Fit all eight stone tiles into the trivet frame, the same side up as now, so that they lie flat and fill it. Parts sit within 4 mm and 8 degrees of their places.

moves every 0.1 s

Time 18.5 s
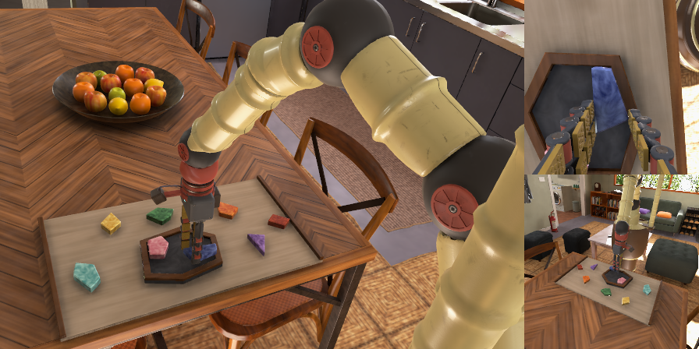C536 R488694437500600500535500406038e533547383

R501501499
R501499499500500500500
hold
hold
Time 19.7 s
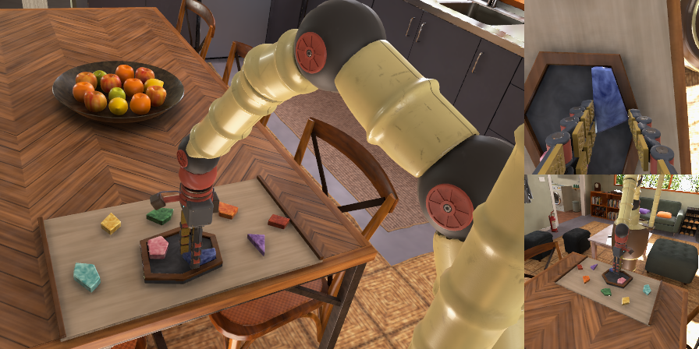C536 R487698437500600500535500406038e532549385

R501506499
R501506499500500500510
R502504499499500500507
hold
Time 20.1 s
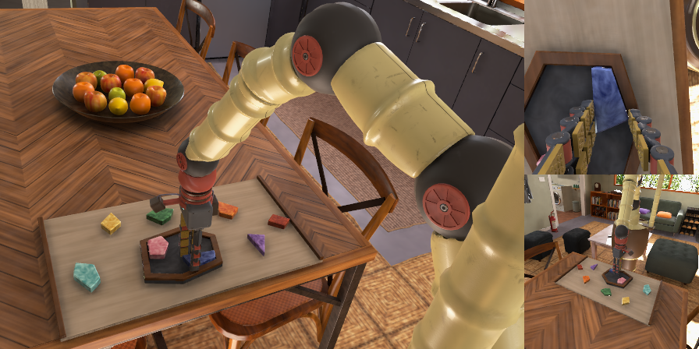C536 R487700437501600499535499406039e531551386

hold
hold
hold
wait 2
R501495500
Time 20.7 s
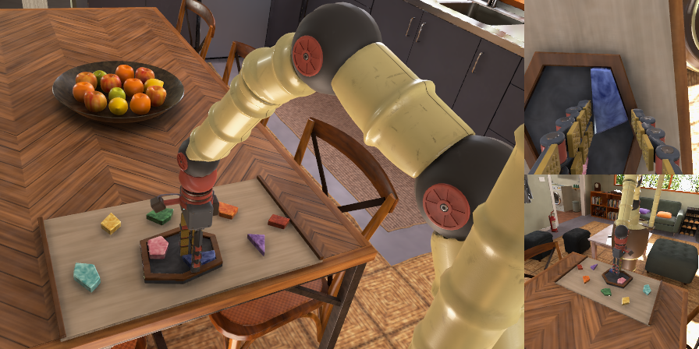C536 R488699437501600499535499406045e531551386

R501490501501499500523
R503485506501494501500
R506486513500488500500
R511490526500479500500
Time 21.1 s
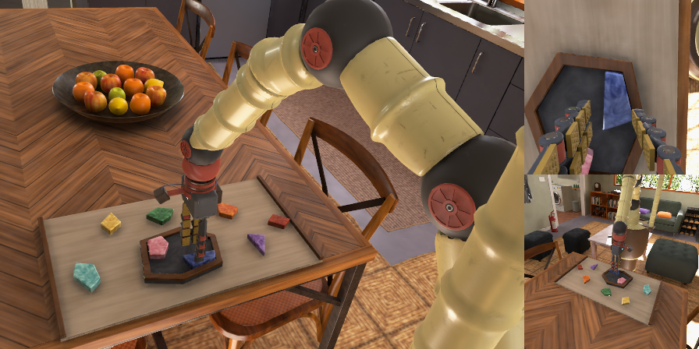C536 R489693441500600500547500412050e534548385

R515497538500470500500
R518500549500461500500
R520500556500455500500
R522499559501453500500
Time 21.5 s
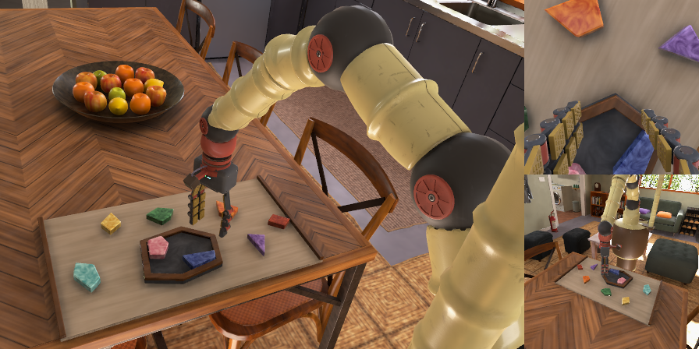C536 R496693463500600498588499453068e538554395

R522500558501453500500
R520500553501456500500
R517500547501461500500
R513500535502471500500
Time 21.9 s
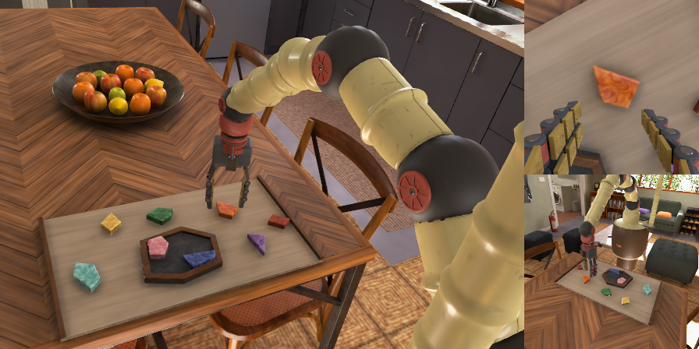C536 R504693485500600498599500512068e542563407

R509501523502480500500
R505504511501490500500
R503507503501496500500
R501505500
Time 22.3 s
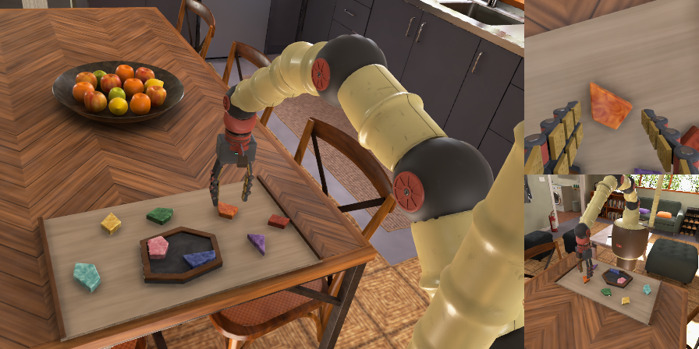C536 R505695490500600499597500526068e543568411

R501502499
hold
hold
R501504499
R501508499500501500492
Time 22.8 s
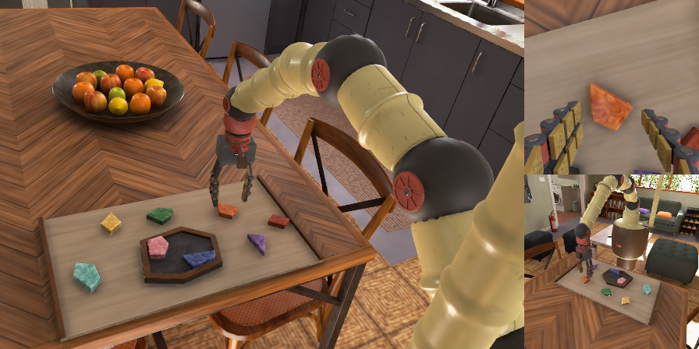C536 R505696490500600499597500525068e543568411

R501513499
R501516499
R501514499
R501509500
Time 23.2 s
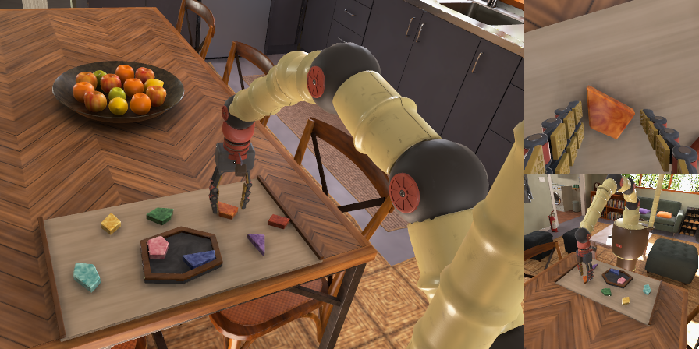C536 R505702490500600499597500524063e542572412

R501504500
R502502499
hold
R501500499500500500489
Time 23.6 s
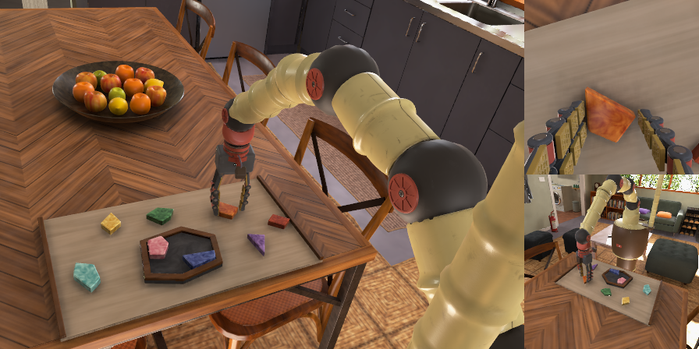C536 R505703490500600499597500524060e542572412

hold
hold
hold
hold
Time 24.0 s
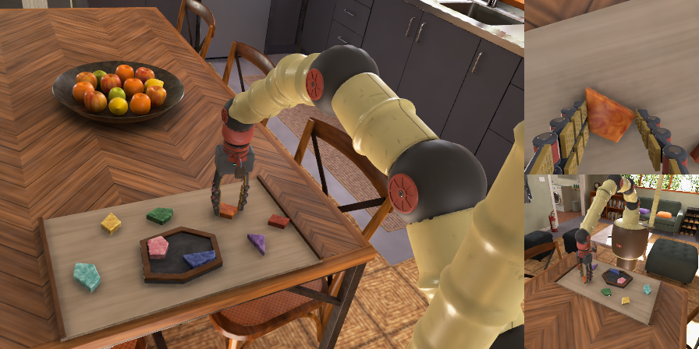C536 R505703490500600499597500524054e542572413

hold
hold
R501500499500500500493
R501500499500500500504
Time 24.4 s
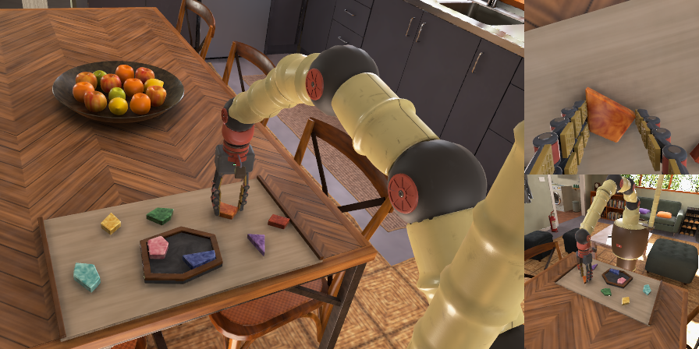C536 R505703490500600499597500524054e542572412

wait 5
R501495499
R501489499
R501480499501497500500
R501475496500493500500
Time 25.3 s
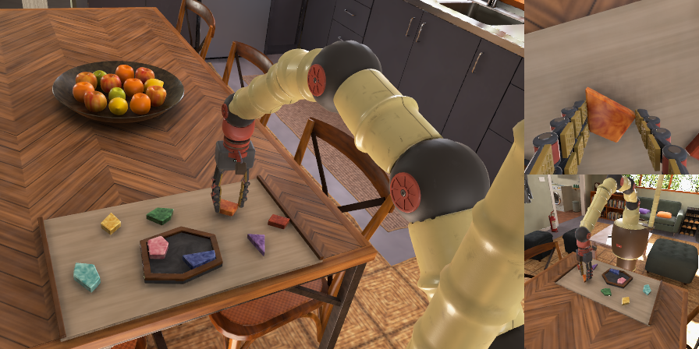C536 R505698490500600500597500526054e543569411

R499477493500486500500
R497485490500477500500
R495494486500466500500
R494498482499458500500
